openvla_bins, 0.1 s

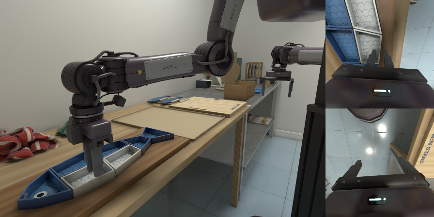R 595 -76 1065, 3 97 25, -88 -10 47, 110. L -158 139 471, 3 97 25, 71 15 -69, 22. Base. Camera 314, -3 -97 -25

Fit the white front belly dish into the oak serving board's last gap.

128 128 128 128 128 128 255 128 126 128 128 128 128 52 128 128 128
